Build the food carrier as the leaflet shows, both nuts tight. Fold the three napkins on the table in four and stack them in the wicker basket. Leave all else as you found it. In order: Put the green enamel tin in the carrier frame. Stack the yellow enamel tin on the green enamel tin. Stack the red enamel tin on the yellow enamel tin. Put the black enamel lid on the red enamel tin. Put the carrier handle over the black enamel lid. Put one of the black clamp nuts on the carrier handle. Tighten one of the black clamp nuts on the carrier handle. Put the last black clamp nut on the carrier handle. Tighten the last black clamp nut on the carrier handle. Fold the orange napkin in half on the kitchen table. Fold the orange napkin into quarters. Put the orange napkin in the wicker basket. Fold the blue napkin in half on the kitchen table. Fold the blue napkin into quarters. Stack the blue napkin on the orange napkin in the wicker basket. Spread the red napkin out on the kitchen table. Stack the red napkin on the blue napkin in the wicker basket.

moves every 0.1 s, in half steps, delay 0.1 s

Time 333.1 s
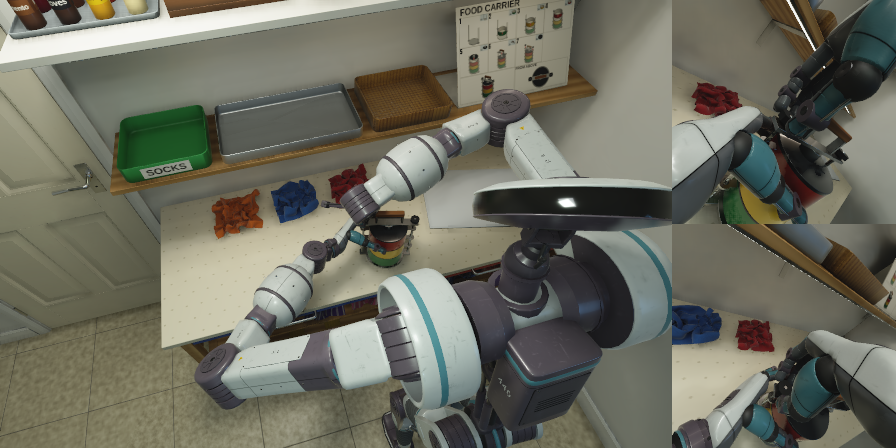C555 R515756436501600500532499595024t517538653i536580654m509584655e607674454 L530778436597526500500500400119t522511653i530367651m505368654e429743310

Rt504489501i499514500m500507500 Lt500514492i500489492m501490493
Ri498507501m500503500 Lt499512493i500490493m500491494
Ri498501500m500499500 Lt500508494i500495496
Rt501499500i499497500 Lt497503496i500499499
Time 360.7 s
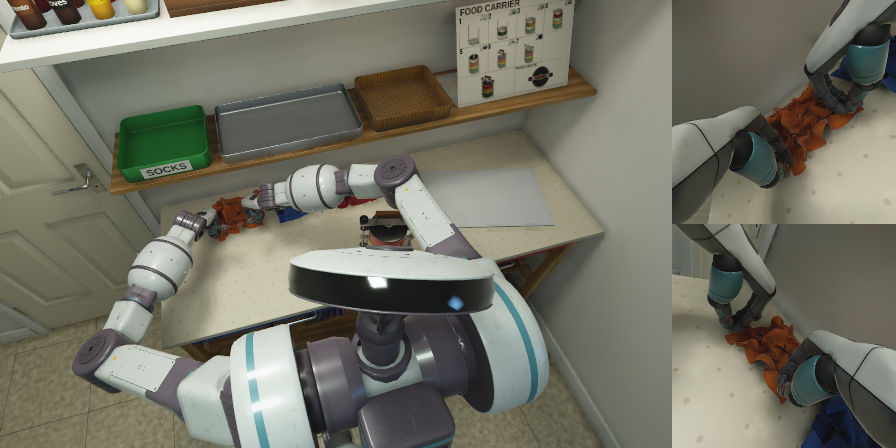C555 R416802469499600501429498570000t523559651i530573653m506568653e538701424 L378802454499600502519502402000t519450652i531433655m505433654e364730315

R491498516510500509500t499473502m500516501 L509498518513500502500i499483500m500487499
R491498516510500509500t499482501i500507501 L509500518513500502500t500509500i499491499m501494498
R492500513507500508500m500504500 L505500515511500502500
R495502510505500507500m500501500 L504500511507500502500i499500499
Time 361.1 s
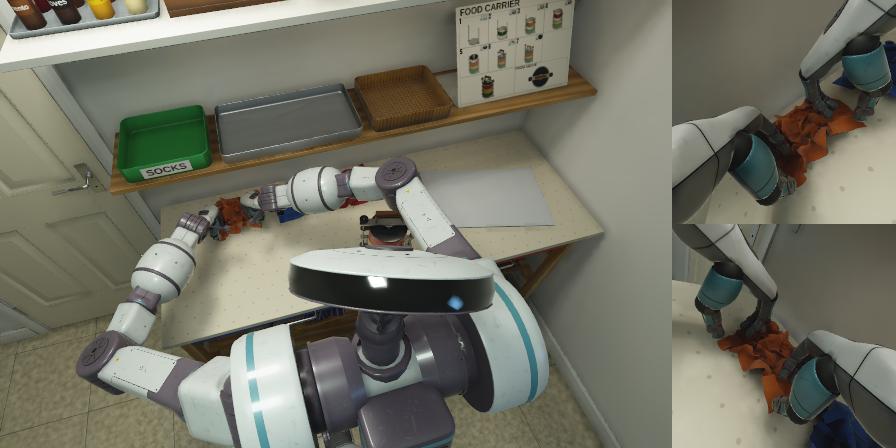C555 R414801472493599507429490569036t522531653i530587655m506587654e539704424 L380801458498599510519510402040t520472652i531411655m505414655e365732315

R498508505503500503500t500499500 L502508506i499501500
R501514502 L501516502t501499500i499501500e501502502
R500518500e493506498 L500520500e501502502
R500516500 L500516500
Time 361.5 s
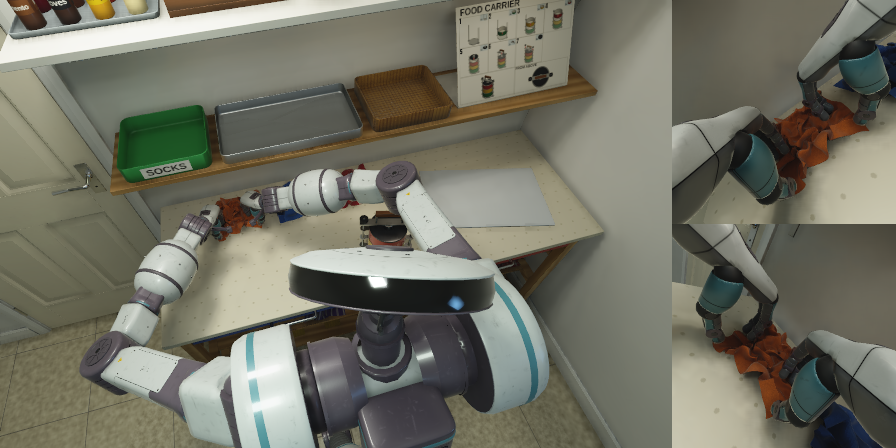C555 R413803474490599510429486569040t521528653i530588655m506588654e539706423 L380803459498599513518513403041t520473653i530411655m506411654e365734315

R498510501 L500512500
R499510498 L500510500
L500506500
Ri500499499
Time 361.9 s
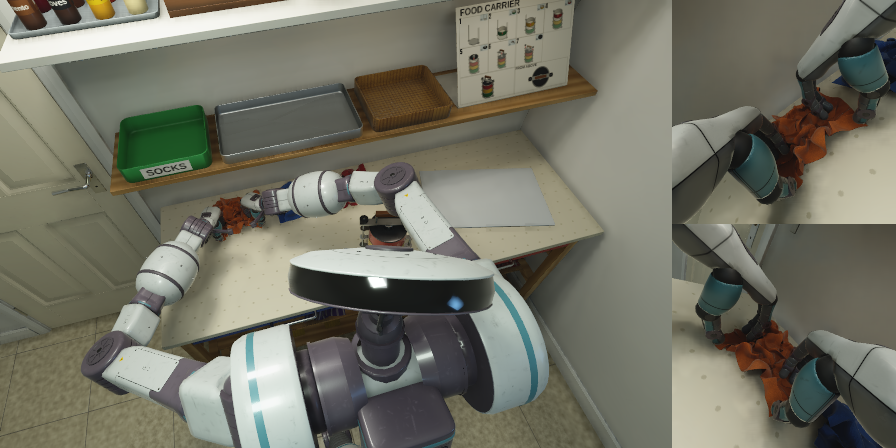C555 R413805474490599510429486569041t521528653i530589655m506588654e538707423 L380805459498599513519514403040t521472653i530412655m506411654e366734315

hold
Lt501500501
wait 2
R502504499507500508500 L499502498511500502500
R503502497514500514500t501498501 L501498496520500503500t501501500
R509502490515500514500i500500501 L500498487520500503500
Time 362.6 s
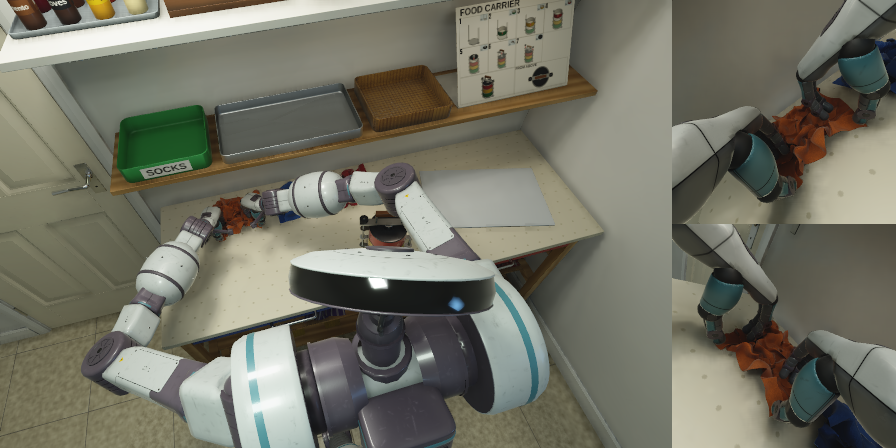C555 R413805474489599511429484569040t521528653i530588654m506588654e540708423 L380805459497599516518516403040t521472654i530412655m506411654e366735314

R513502489513500512500 L498498484518500502500
R516502486 L497500480
R517504483t501495501 L496500476t500503500
R519504482497500499500t500494501 L493500475498500501500
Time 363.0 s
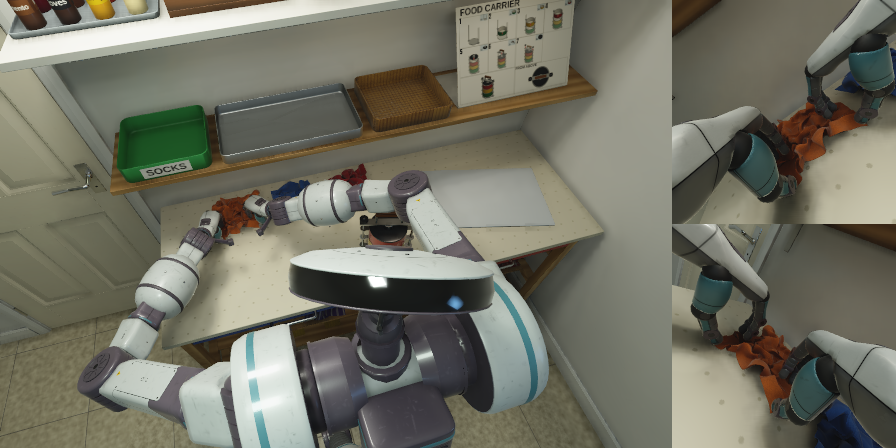C555 R415804472481596519431473567037t522531653i530588655m506588654e549715423 L380804457495596526518527405038t522470653i530412655m506411654e365738306

R519506482496500495500t500494500e512486504 L494502477494500500500
R514506491t500493500e504486505 L496504484t500502500
R505506496497500499500t499493500 L498502494
Lt499500500
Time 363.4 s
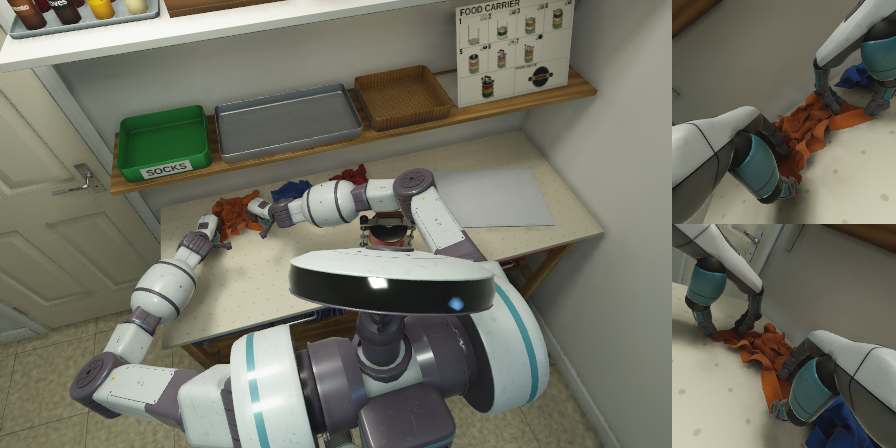C555 R419804469482597518431475568040t522528653i530588655m506588654e551713423 L379804452495597524518525405041t522473653i530412655m506411654e363736303

hold
hold
Rt499494501
R501506502499500498500 L499502503497500499500
R499506504493500492500t499493501 L498500507489500498500
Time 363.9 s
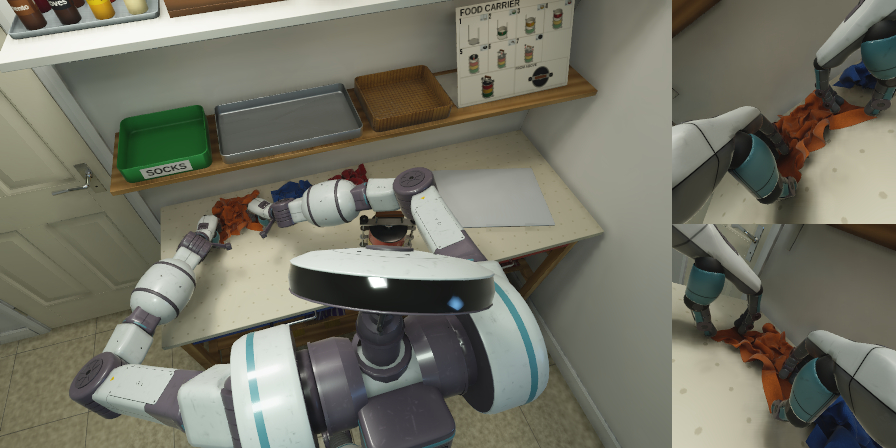C555 R419804468482597517431476568039t522529653i530588655m506588654e551713424 L379804451495597524518524405040t521472653i530412655m506411654e363736303

R496510508486500484500 L498500511478500497500
R495512508480500480500 L500504517473500495500
R494512506480500480500 L502510516473500495500e508480557
R497510503489500487500t498494501 L502510512482500498500
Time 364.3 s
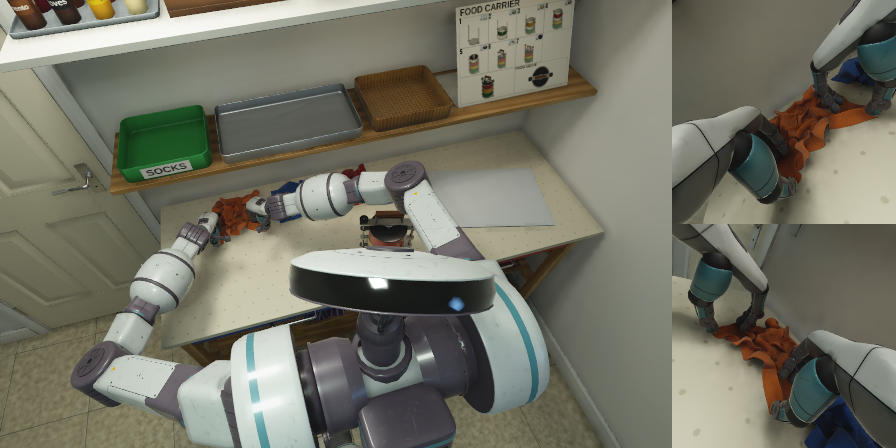C555 R418805469492599508429489570040t522528653i530588655m506588654e544706424 L379805453498599511519511402041t521473653i530412655m506411654e363733310

R498508501 L500504506
L499506498t500499500
hold
Rt499499501i500498500m500498500 Lt500499500i500502500m500502500
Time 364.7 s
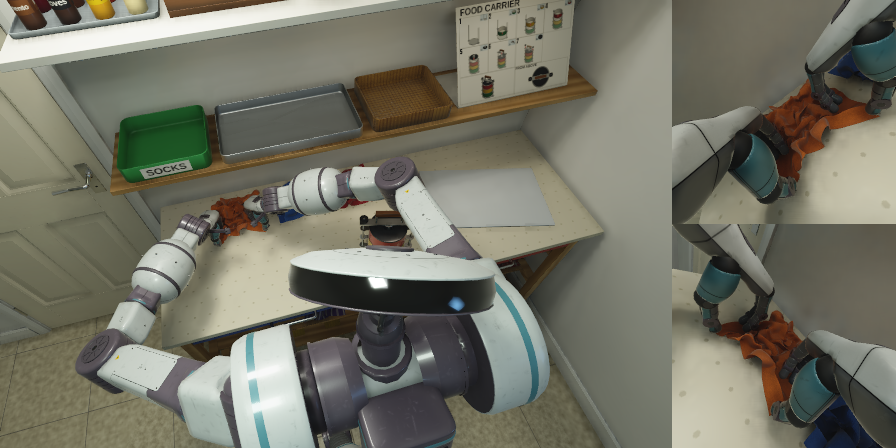C555 R418806469498600502429497570041t521527653i530588655m506588654e539703424 L379806454499600503519503402040t521472653i530412655m506411654e364731315

Rt500501500i500497499m500499500 Lt501498500m500501500
Rt501508499i500494499m500498500 Lt501492499i500506499m500503500
Rt501514497i500491498m500496499 Lt501486497i500509498m500504499
Rt501515497i500491498m500495499 Lt502483496i500511497m500506498
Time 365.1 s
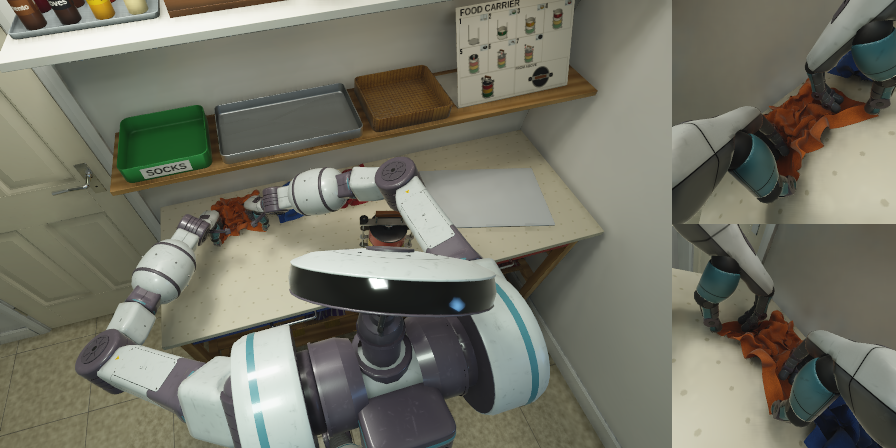C555 R418806469498600502429497570036t521529653i530583654m506587654e539703424 L379806454499600503519503402033t522468653i530416654m506413654e364731315

Rt501519495i500490497m500494498 Lt501484496i500510497m500506498
Rt501512497i500493499 Lt501491498i500506499
Rt500505499i500497500m500497500 Lt500498500i500502500m500502500
Rt500498501i500501501 Lt499504502i500499501m500501501
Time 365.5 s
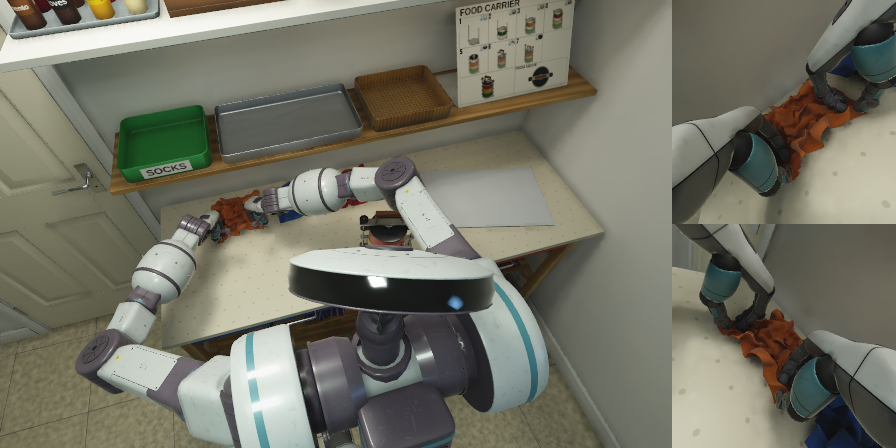C555 R418807470498600503429497570010t523547649i530573652m506580652e539703424 L379806454499600503519503402008t523451649i530427652m506420652e364731315

Rt499495502i500502501 Lt499506502i500498501
Rt499494502i500502501 Lt499506503i500497502
Ri500502501m500500501 Lt499505502
Rt500495502i500503501 Lt500504501i500498501
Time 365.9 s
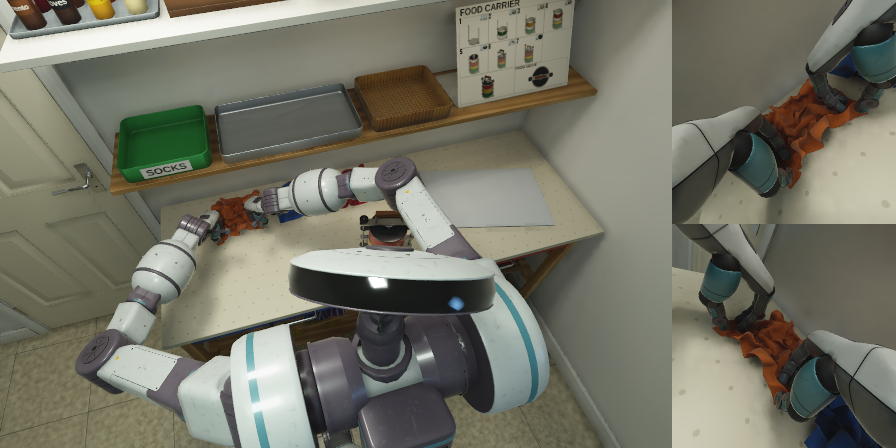C555 R418806470497600503429496570014t522543651i530575653m506579653e539703424 L379806454499600503519504402016t522458652i530424654m506420653e364731315

Rt500495502i500503501 Lt500504501i500498501m500500501
Lt500502501m500498501
Rt500501501i500498500m500499500 Lt500497500i500501500m500499500
Rt500505499i500495499m500497499 Lt500493499i500504499m500501500
Rt501508498i500493498m500496499 Lt501492498i500505498m500503499
Rt501509497i500493498m500496499 Lt501489497i500507498m500504499
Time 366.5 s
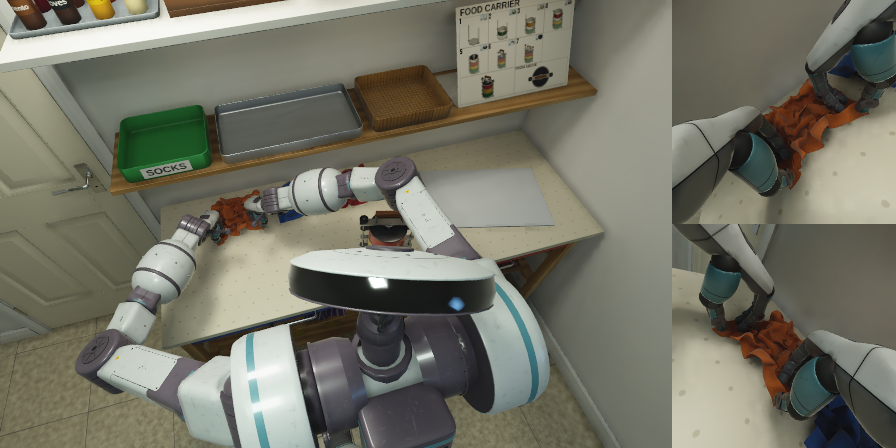C555 R418806470497600503429496570016t522542652i530576654m506579654e539703424 L379806454499600503519504402018t522459653i530423654m506419654e364731315

Rt501507498i500496499
Rt500503500 Lt500496499
Rt500500501 Li500501500
Rt499499501i500500501 Lt500502501i500499501
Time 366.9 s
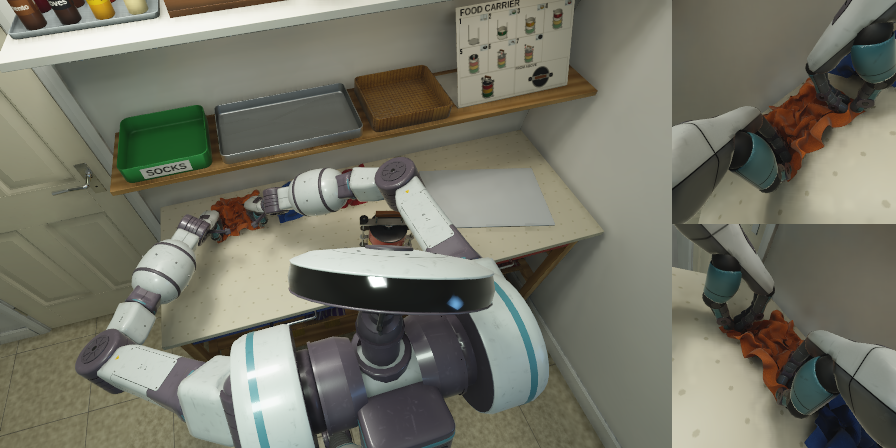C555 R418806470498600503429496570003t523549650i530570652m506575653e539703424 L379806454499600503519504402001t523448650i530430652m506423653e364731315

Rt499497501i500501501 Lt500503501m500500501
Rt499496501m500500501 Lt499504502i500498501
Rt499495502i500502501 Lt499504502i500498501
Rt499495502 Lt499504501
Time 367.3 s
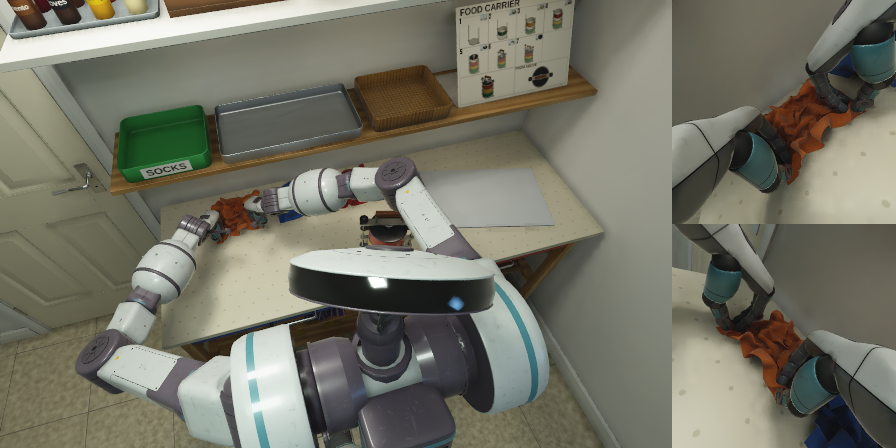C555 R418806470497600503429496570004t522548651i530571654m506575654e539703424 L379806454499600503519504402006t522453652i530428654m506423654e364731315

hold
R502504499
Lt500502501i500499500
Rt499495501 L501498502
R502506499 L500490500
Rt500498501i500498500m500498500 L500486500t500502500
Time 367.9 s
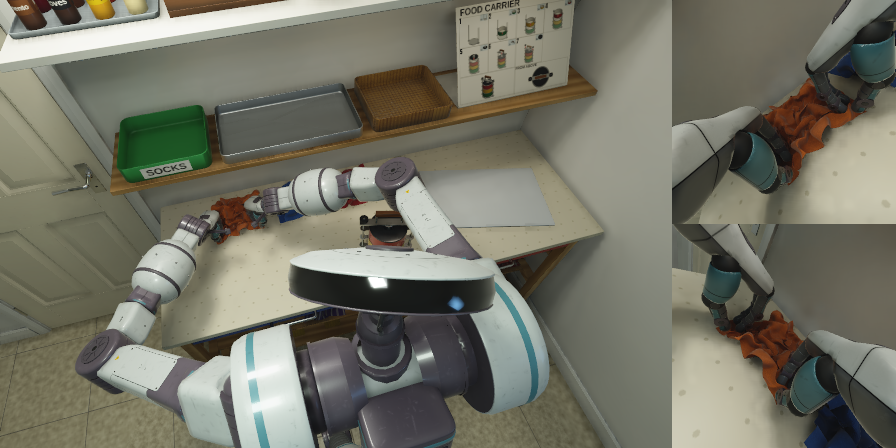C555 R418806469497600503429496570006t522548652i530572654m506575654e539703424 L379806454499600503519504402010t521455653i530427654m506423654e364731315

Rt500506498i500493498m500496499 L500490500t500506501i500495501m500496501
Rt501515495i500488496m500493498 Lt500512501i500489501m500492501
Rt502520492i499485494m500492497 Lt500515500i500486500m500489500
Li500490500
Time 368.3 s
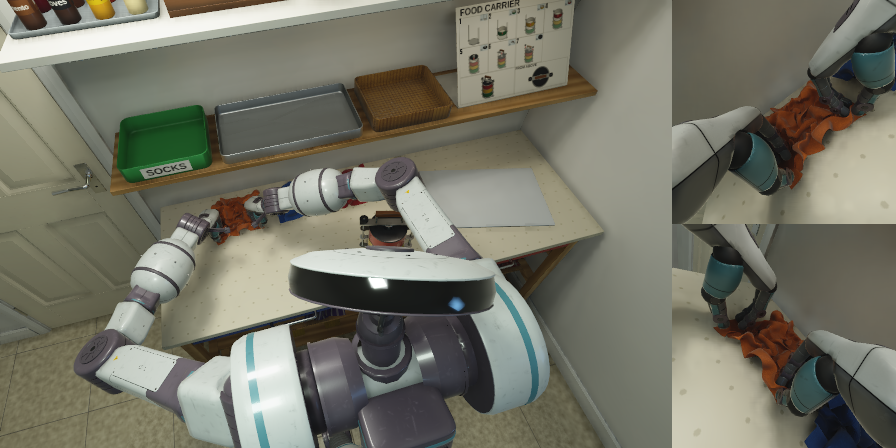C555 R418806469497600503429496570000t522549651i530568653m506571653e539703424 L380804454499600503519504402020t521461653i530422655m506420655e364731315

R499506503t502519493
Ri500487495 Lt500502500m500499500
hold
Ri500486495m501496499 L499500504502500499500
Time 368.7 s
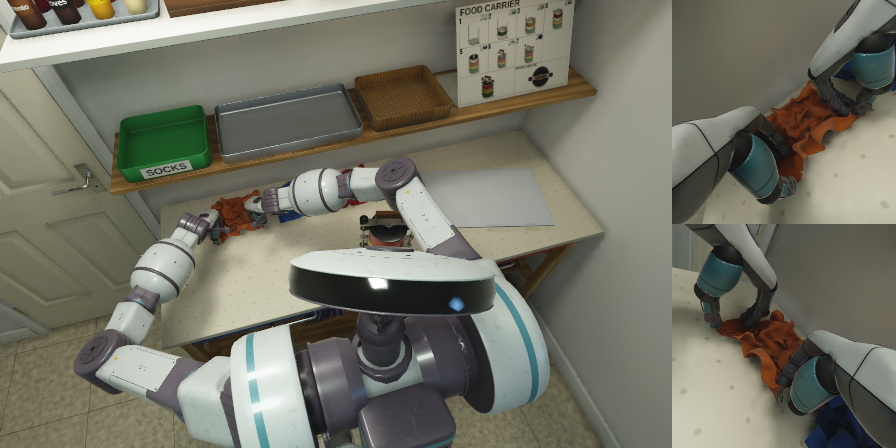C555 R418806469497600503429496570000t522551651i529568653m506568652e539703424 L380804454499600503519504402040t521472653i530412655m506412654e364731315

Rt502519493 L496498512504500501500
Rt502519492 L493500517506500500500
Rt502520492i500485494m500496498 L496508512504500501500
Rm500495498 L498516505
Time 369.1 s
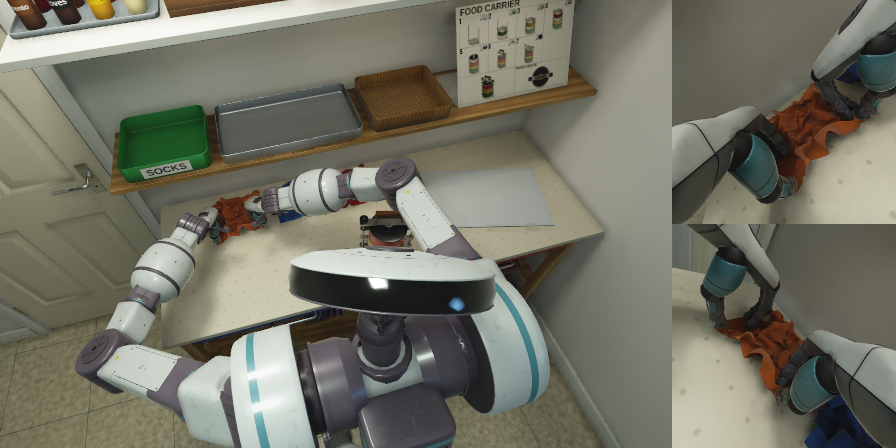C555 R418806469497600503429496570000t522551651i530568654m506567653e539703424 L379804456499600507519507402039t521472653i530412655m506412654e364731315

L501516502
L501510502t500498500i500501500m500502500
Ri498485494 L500508500502500499500t501496500i500503500m500501500
Lt501491499i500506499m500502500
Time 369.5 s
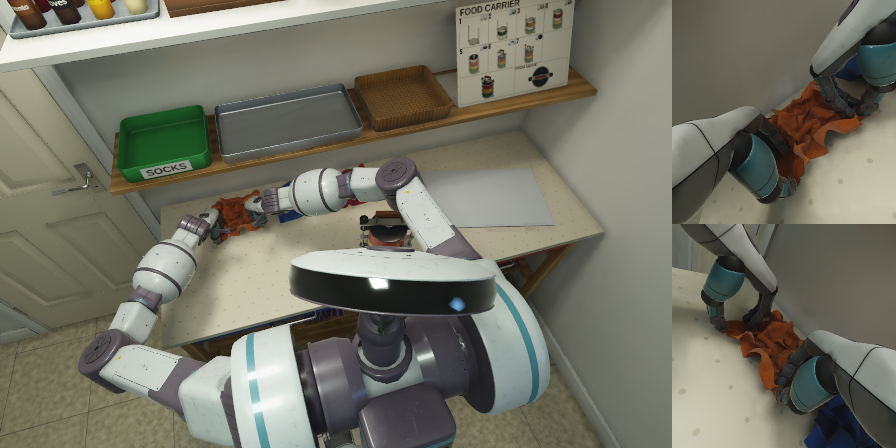C555 R418806469497600503429496570000t523551652i531568654m506566652e539703424 L379806456499600507519507402039t521472653i530412655m506412654e365732316

L500510500504500501500t502484497i500509498m500504499
Lt502477494i500513496m500507498
L499510503504500501500t502478494
L499506504504500501500t502484496i499509498m500506499
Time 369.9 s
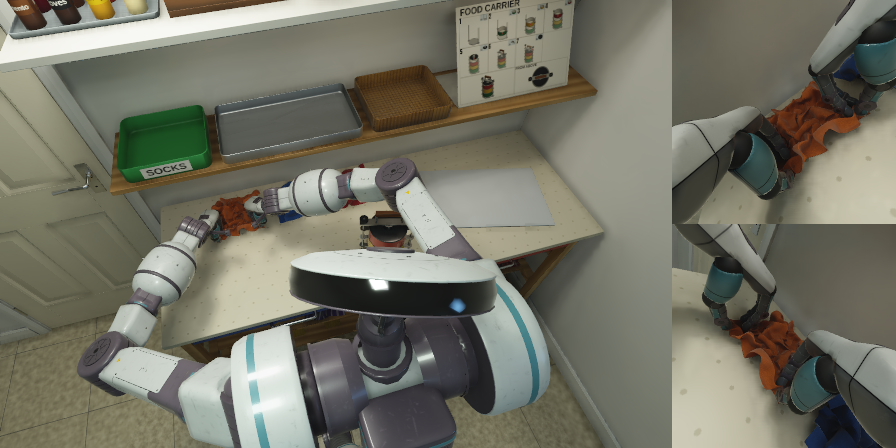C555 R418806469497600503429496570000t522551651i529568654m506566652e539703424 L379807456499600509519509402014t522456650i530425652m506418653e365733315

Rt502521492 L499502503505500502500t501493499
L500502500504500501500t500495499i500505499m500504499
L500504500504500501500t500496499i500505499m500504499
Lt500499500i500504500m500503500
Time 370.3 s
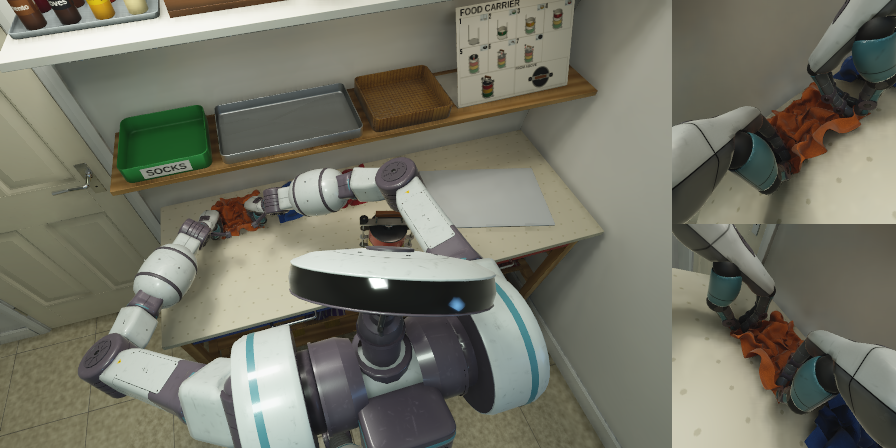C555 R418806469497600503429496570000t522551652i530568654m506566652e539703424 L379807456498599511519512402001t523447648i529428651m506423652e365734314

Ri500484494 Lt500502501i500502500m500501501
Lt499504503i500500501m500499502
Lt499506503i500499501
Rm500496498 Lt499507503i500498501
hold
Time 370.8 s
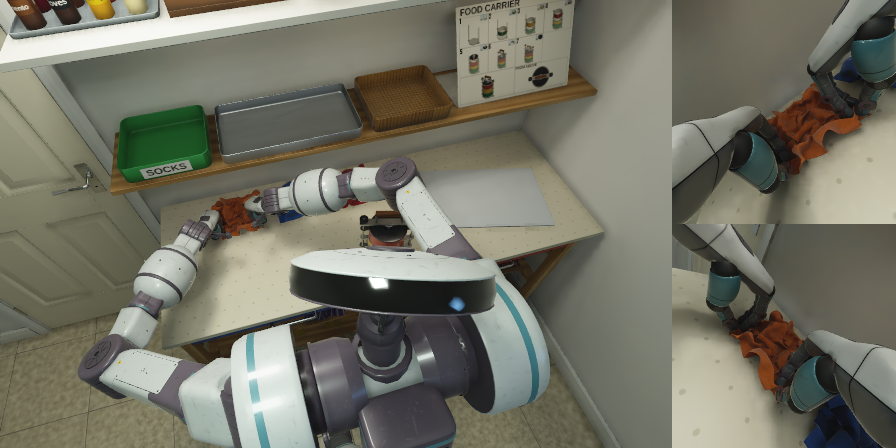C555 R418806470497600503429496570000t523551652i531568654m506566652e539703424 L379807457498599513519513403002t522449650i530429653m506424653e365734313

Lt499508503i500498501
Lt499504501i500501500m500501500
Lt500496499i500506498m500504499
Lt501487495i500513496m500507498
Lt502485494i500513495m500507497
hold
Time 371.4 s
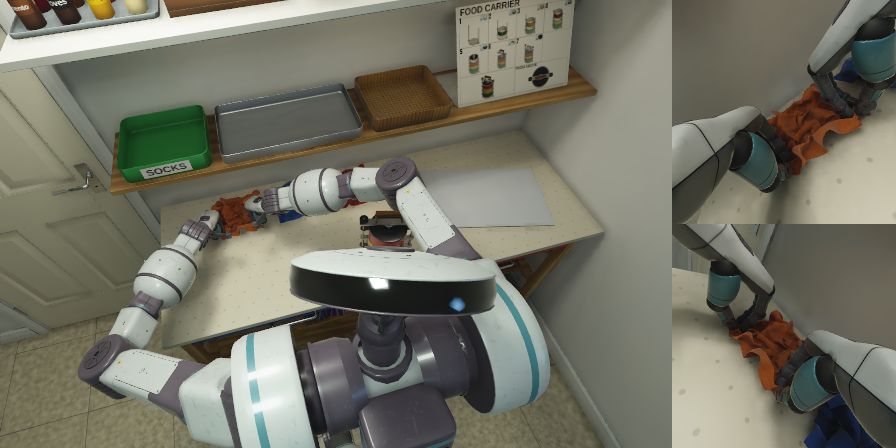C555 R418806469497600503429496570000t523551652i531568654m506565652e539703424 L379807456498599513519513403000t523448650i530430653m506428653e365734313

Lt502485494m501503499
Li499512496
hold
Lm500501500
R500506500 L498502501t502485494i499513495m500502500
R500500500 L498496501t502484494
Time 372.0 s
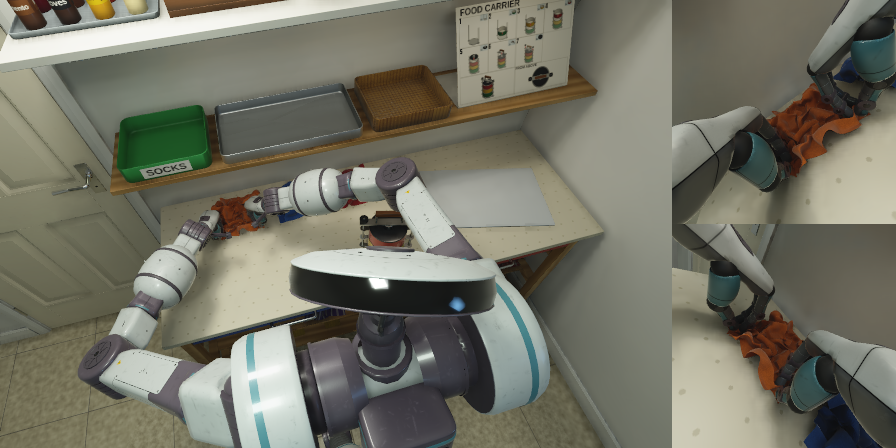C555 R418806469497600503429496570000t523551652i531568654m506565652e539703424 L379807456498599513518513403000t522447650i530431653m507433651e365734313

R499494498 L497488499i500514495
R504484492i498484493e508482505 L497480492
R513476483t502521491 L497476480t502484494m500502500
R523474468 L497476467i499515494m500503499
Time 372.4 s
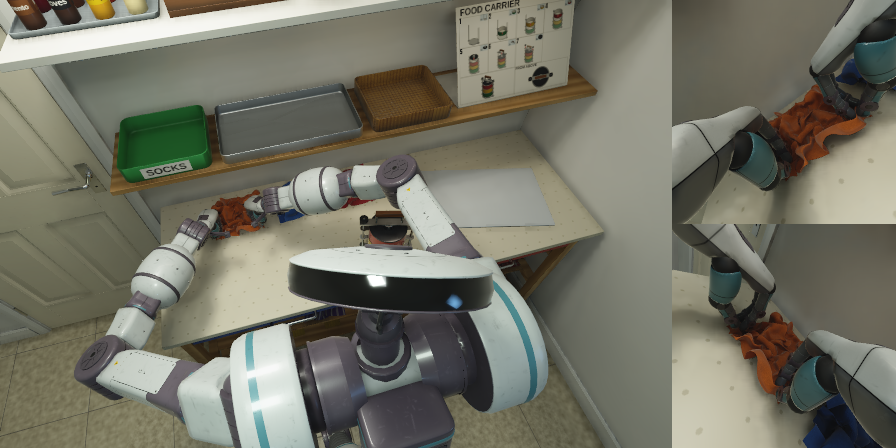C555 R419804469497600503429496570000t522551652i531568654m506565652e540702424 L378804455498599513519513403000t522446650i530431654m507433652e364733312

R526480461 L497478463
R519488470 L498486471t502484493
R509494484 L498496484
R504500492 L498502494
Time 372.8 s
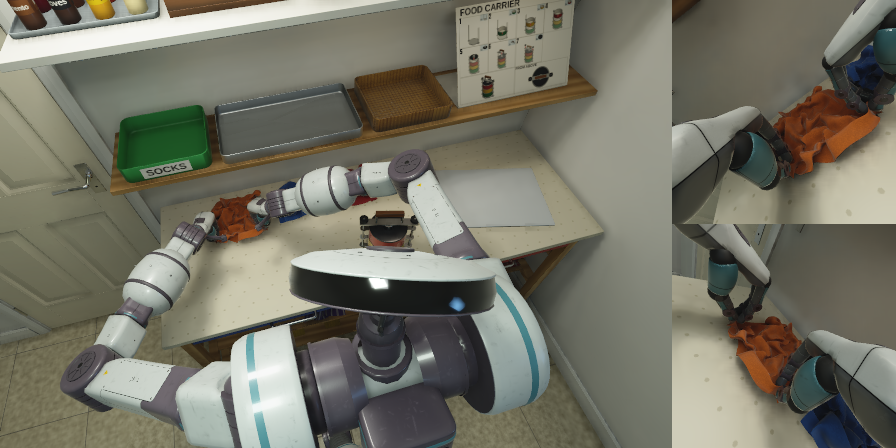C555 R423800462497600503429496570000t522551652i530568654m506565652e547699426 L378799449497599513519513403000t521446650i530431654m506433652e361730306

hold
hold
hold
hold
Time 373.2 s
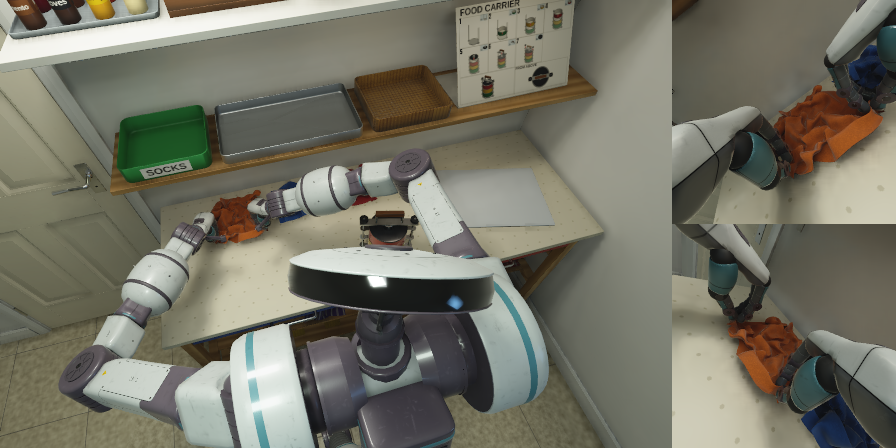C555 R424800461497600503429496570000t522551652i530568654m506565652e548698427 L378800449498599513519513403000t521446650i530431654m506433652e360729305

R504500488500504500500e503496501 L500502489500506500500
R510500475500508500500e510500503 L500500477498514501500
R517496458502512499500e520504501 L501496461497522503500e478464474
R522492448504516501500e522508501 L501490455496530501500
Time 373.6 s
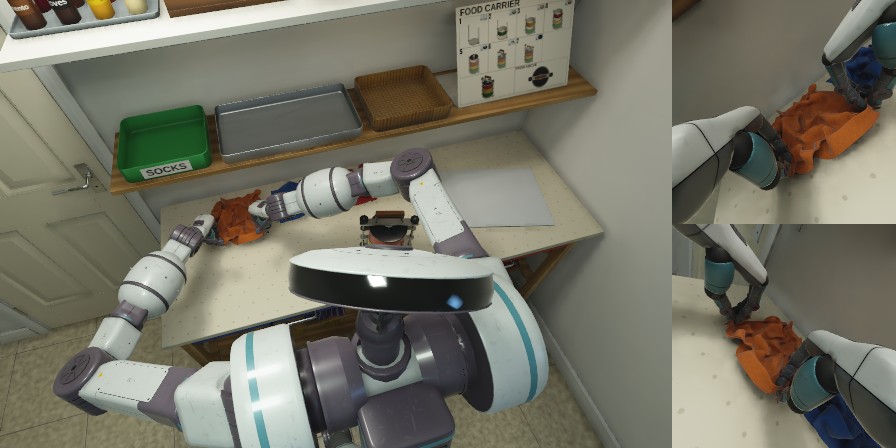C555 R425800458497600503431496573000t522551652i530568654m506565652e549698427 L378799445498599512512512401000t521446650i530431654m506433652e359728303

R523486445506520500500e517506500 L503486454496532501500
R523486447506520498500e513506502 L500484460494532502500
R520482450504518499500e509502501 L500482464496532501500
R520476455506516500500e507494502 L497474469498528501500
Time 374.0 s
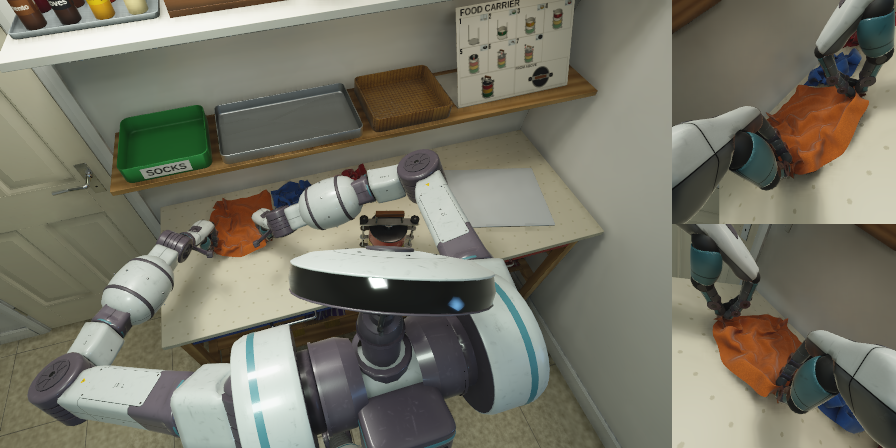C555 R430796447498600508442492581000t522551652i530568654m506565652e553700427 L379796436497599510489510401000t521446650i530431654m506433652e354719297

R520464455506512500500 L498462471500522500500
R520456455506508498500 L499454473504518499500
R518444462506506498500 L498442477506514500500
R516440467506504498500e504464505 L498440482504512501500m500503499
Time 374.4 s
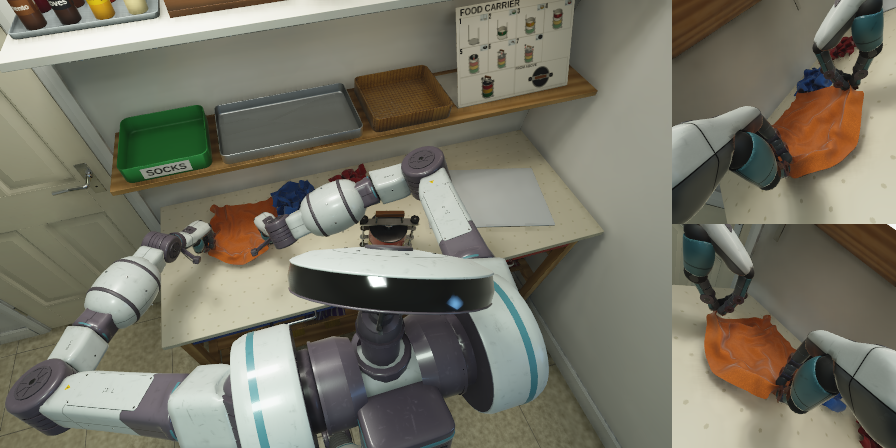C555 R434789439498599512448489585000t522551652i530568654m506565652e556698428 L378789431498599512475511404000t521446650i530432654m506433652e351711292

R513440472506504498500e502460506 L497438486504512501500
R511440477506504498500e500462506 L496440489504512501500
R508452482e499472504 L497452492504510499500
R504462488501502497500e499478503 L497462497502506499500
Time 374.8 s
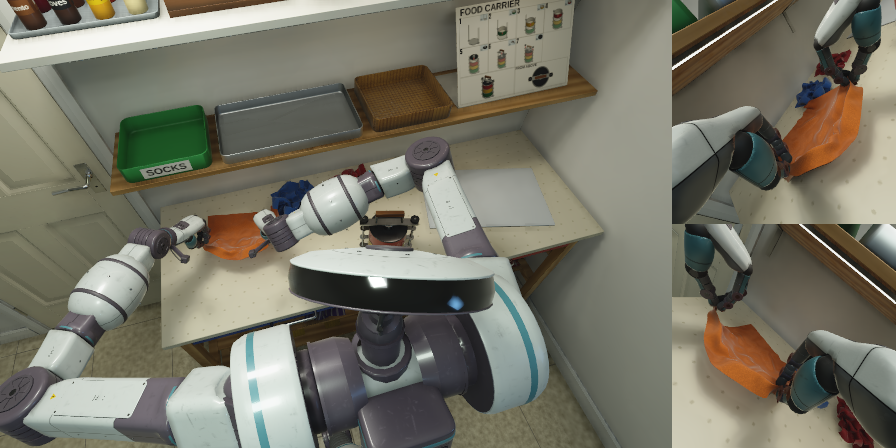C555 R437775432498599517451484586000t522551652i530568654m506565652e558690429 L378775428498599517465515407000t521446650i530432653m506433652e349705286

R502478495e498486501 L500478500
hold
hold
hold
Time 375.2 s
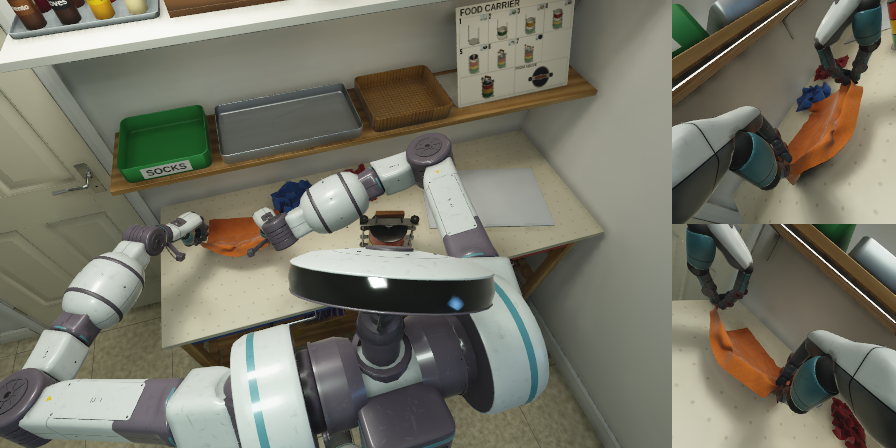C555 R438771431499599517452485586000t522551652i530568654m506565652e558687429 L378771427499598517464516408000t521446650i530432653m506433652e348703285

hold
hold
hold
R503492490 L501494491
R505484479498502501500 L504484482498502501500
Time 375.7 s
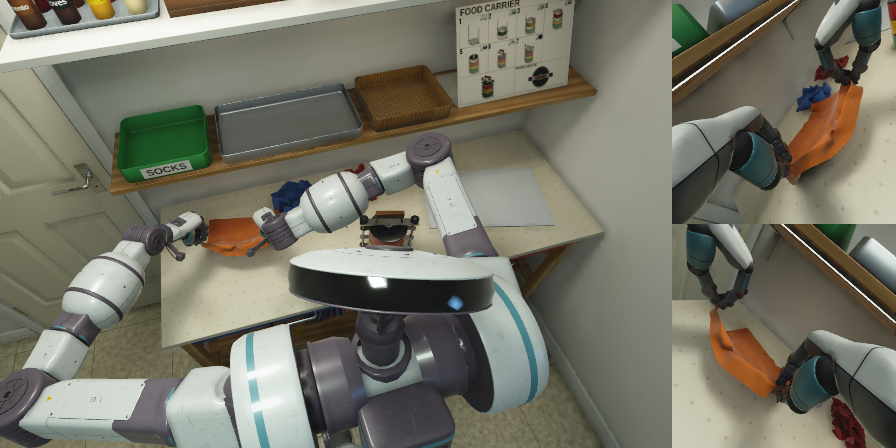C555 R437771431499599517452485586000t522551652i530568654m506565652e558687429 L378771427499598517464516408000t521446650i530432653m506433652e348703285

R509472467496504501500 L507470472496502499500
R512464455496504499500e500480500 L506464464496502499500
R511460454496502499500e496476501 L507460461496504499500
R508460452496502499500e496478501 L507460459496504499500
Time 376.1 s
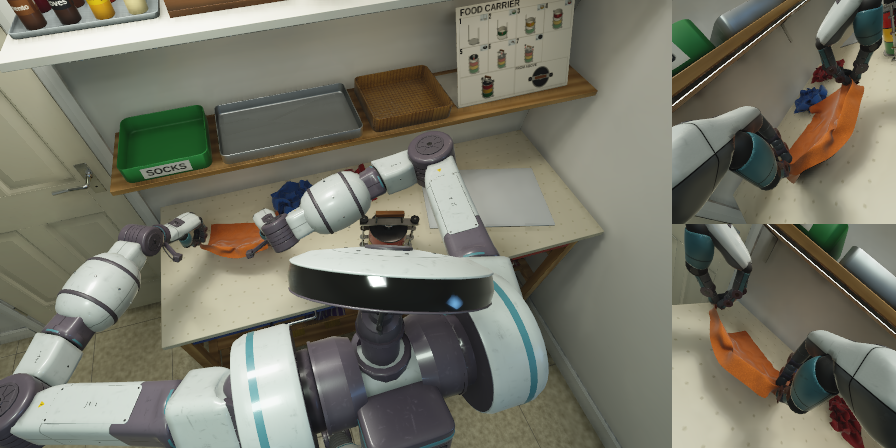C555 R439766425499599515454486588000t522551652i530568654m506565652e558685430 L379766422499599515463514408000t521446650i530432653m506433652e348699281

R510464452495504498500e496484501 L507464459493502498500
R509456454495504498500e494478500 L505458460494502500500
R509458454493502498500e494478500 L506458457494504500500
R508460452493502498500e492482501 L506460457493504498500
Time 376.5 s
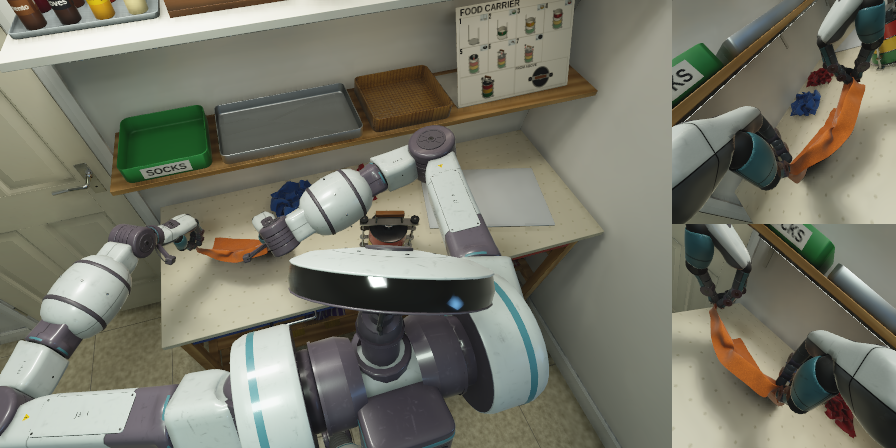C555 R441759416499599512455489589000t522551652i530568654m506565652e558681430 L380758414499599512461511409000t521446650i530432653m506433652e347692274

R507458455496502499500e491482499 L504458458493502498500
R505458456494502500500e491480499 L504458458493500498500
R503458454491500499500 L502458457491500499500
R503458454493500498500 L499460456491500499500
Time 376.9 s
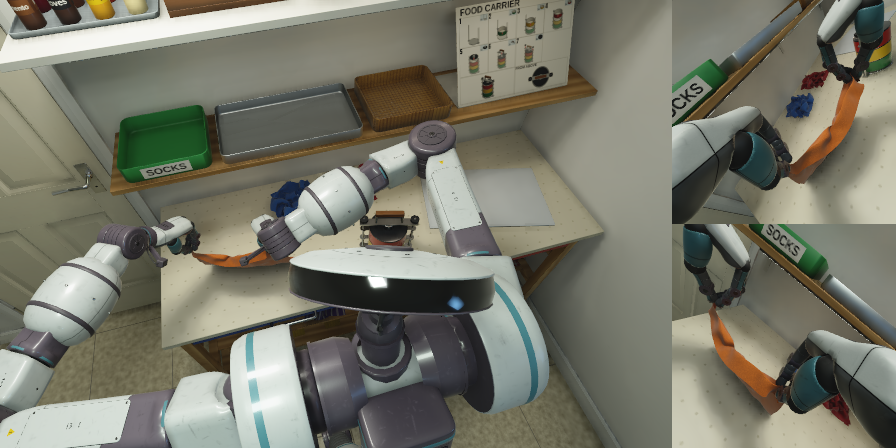C555 R443749405499600507457493590000t522551652i530568654m506565652e557677430 L382749404500600508459507409000t521446650i530432653m506433652e347686267

R499456456493500498500 L496458455492500501500
R499460456493500498500 L496460455492500501500
R497468463493500498500e484482497 L497466463
R498476475496500499500 L498476475495500498500
